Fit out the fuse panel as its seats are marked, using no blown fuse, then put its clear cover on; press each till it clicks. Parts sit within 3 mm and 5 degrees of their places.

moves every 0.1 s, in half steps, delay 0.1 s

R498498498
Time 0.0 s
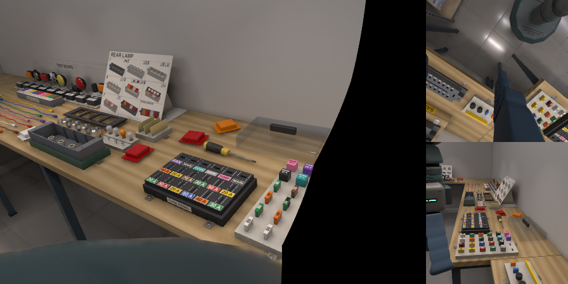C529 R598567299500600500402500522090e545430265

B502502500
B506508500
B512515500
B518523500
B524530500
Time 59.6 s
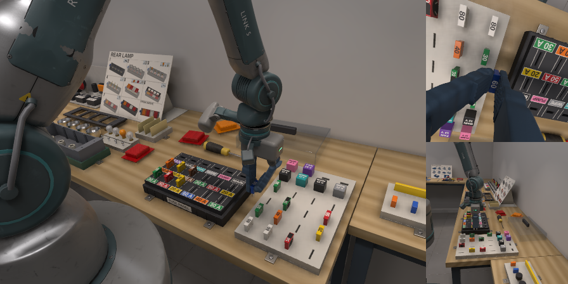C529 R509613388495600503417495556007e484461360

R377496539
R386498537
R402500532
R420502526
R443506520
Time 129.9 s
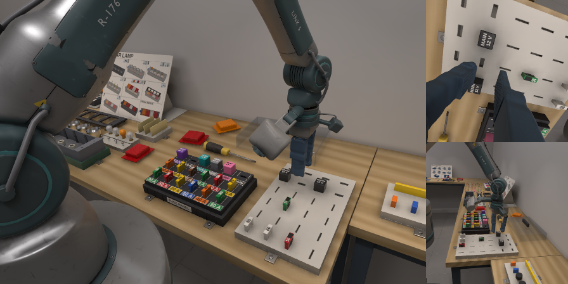C529 R551613395497600497444496417033e502476362

R552532482
R526536491502500496500
R506536498
R497530500
R498522501
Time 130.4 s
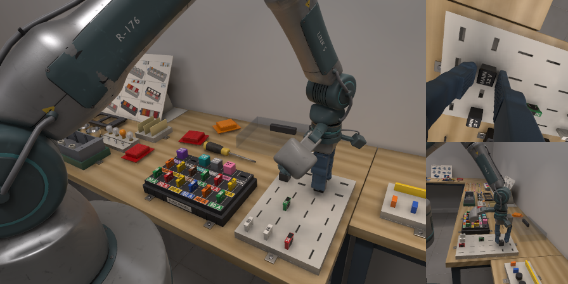C529 R558623393498600498444497417033e508484362

R498510501
hold
hold
hold
R499498498500500500468
hold
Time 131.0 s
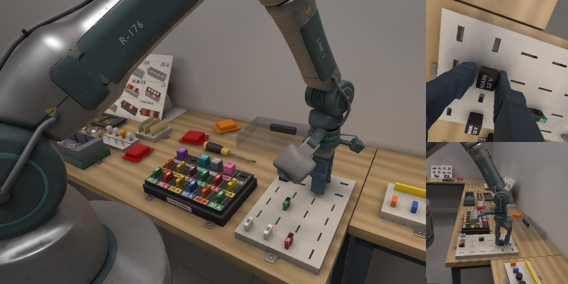C529 R558624394499600498444498417033e509485363

hold
hold
hold
hold
R496494498
R496480498
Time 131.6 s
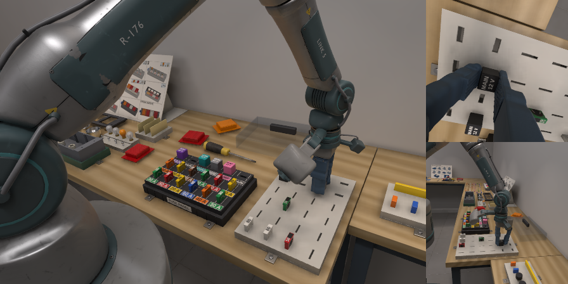C529 R558624394499600498444498417025e509485363

R492464499
R472460505
R448464513498500501500
R416472520
R395478525
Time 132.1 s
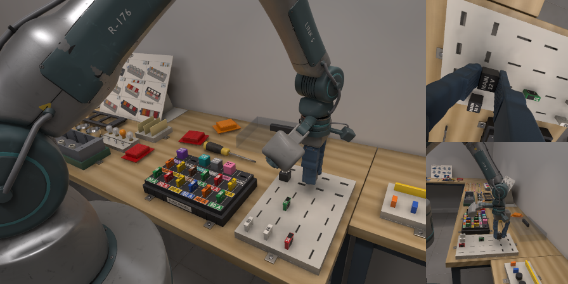C529 R548616396498600497444497417025e501476363

R383482529498500501500
R383486529
R394488527
R405490522500500503500
R421494517
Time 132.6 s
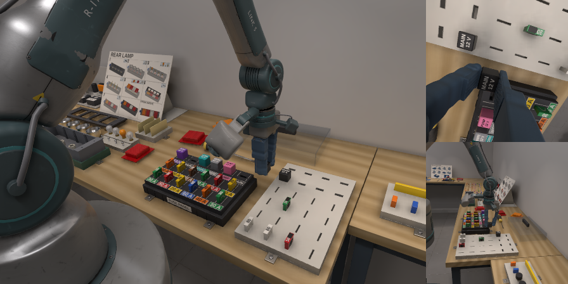C529 R519613404499600496444496417025e485468369

R439500515500500503500
R461506508500500503500
R480510503
R493506500
hold
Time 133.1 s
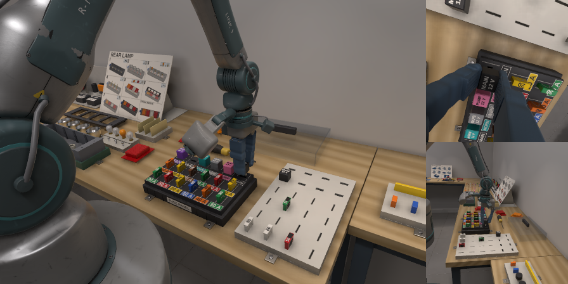C529 R510615406497600495444495417025e482468372

R497496500
hold
hold
R497502500
R497506500
R497510500
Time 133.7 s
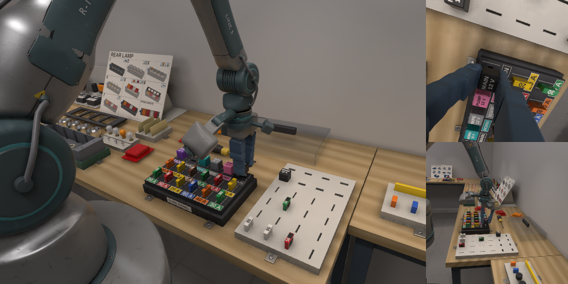C529 R510616407497600495444495417025e482468373

R499512498
R499516498
R496524498
R496532498
R496540498
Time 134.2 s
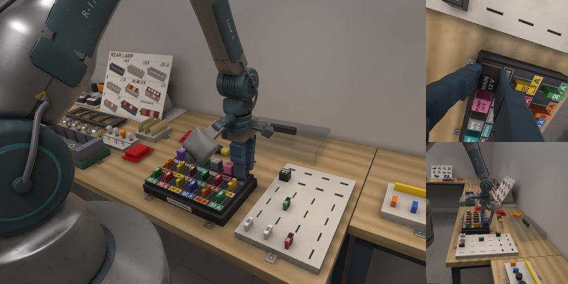C529 R510618407498600497444496417024e483470374

R495540496
R495530496
R495512496
R495496496
R495494496
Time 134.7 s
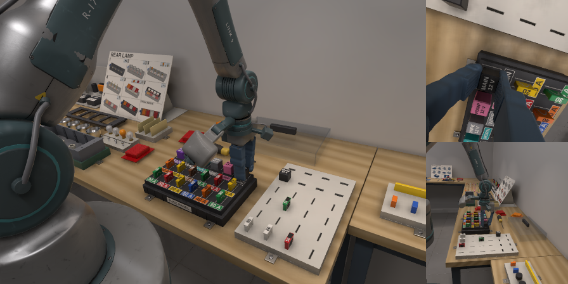C529 R510619407498600497444496417024e483470374

hold
R495494496
hold
R495494496498500501510
R495494496498500501508
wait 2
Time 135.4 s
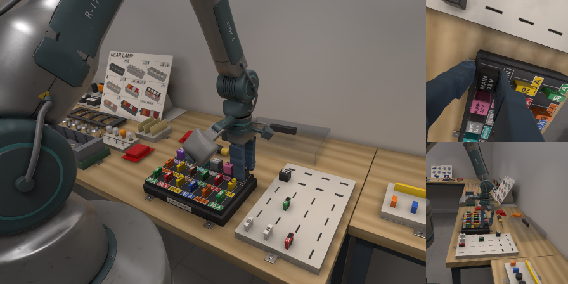C529 R509619407497600496444495417033e483470374

R499494498
R498478497
R498458497
R502446496502500499500
R515448496
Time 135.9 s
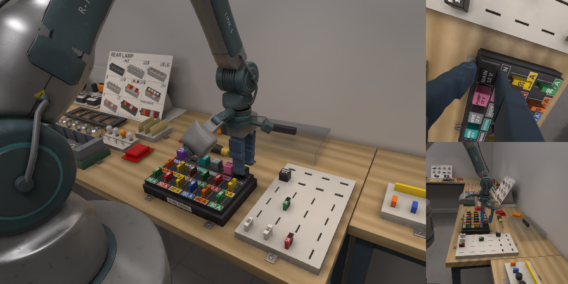C529 R510611406497600496444495417033e480465370

R544474500502500499500
R573502501
R590526501
R593536502502500499500
R579538499
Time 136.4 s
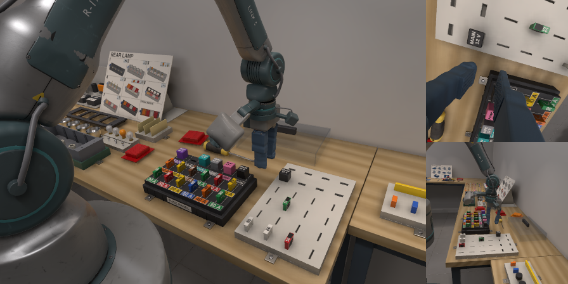C529 R529613407497600497444496417033e490471369

R559534499
R534534500502500496500
R513534501
R503530500
R501522502
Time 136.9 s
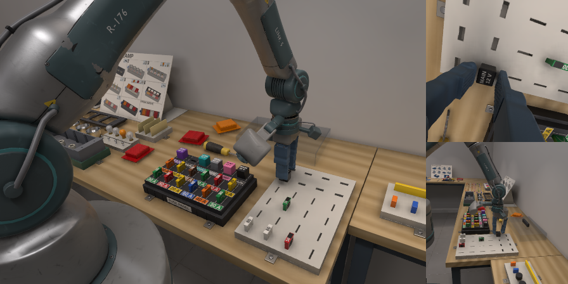C529 R538623407498600497444497417033e498480371

R500510500502500499500
hold
R496498498
hold
hold
hold
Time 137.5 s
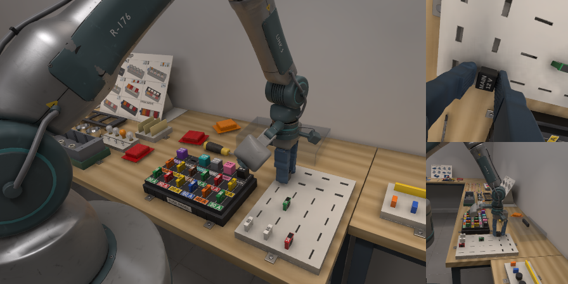C529 R538625407499600498444498417033e499481372

R497496500500500500467
hold
hold
hold
hold
hold
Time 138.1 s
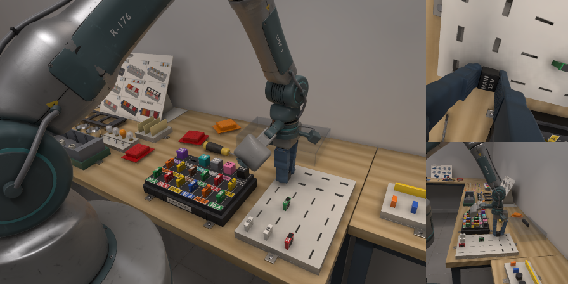C529 R538624407498600498444497417025e499481372

R498486497
R496464498
R479444505
R448436517
R416444530
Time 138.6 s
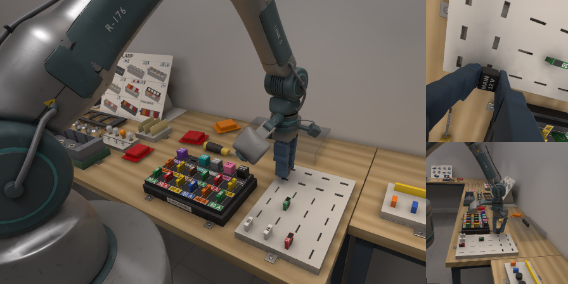C529 R536616408499600498444498417025e492474370

R390458538498500501500
R376470543
R373476546
R372476545500500503500
R372478545
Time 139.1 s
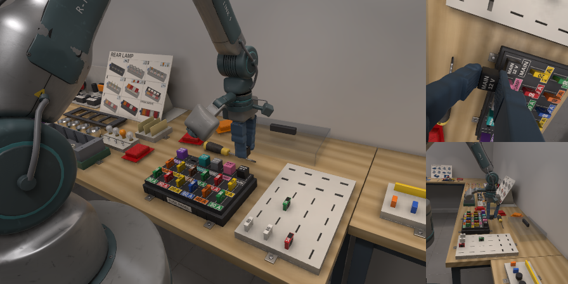C529 R505607420499600497444497417025e473465375

R376484543500500503500
R384496541
R406516534500500503500
R436540521
R465546510500500503500
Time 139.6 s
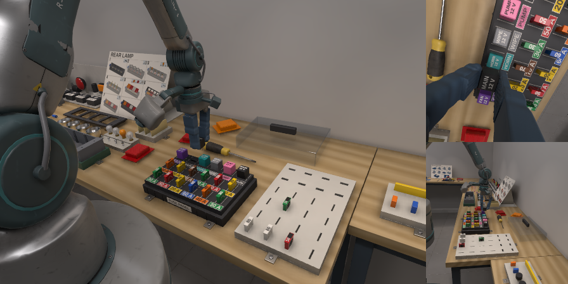C529 R476607430499600496444496418025e459466382

R486536505500500503500
R497520500
R500508497
hold
hold
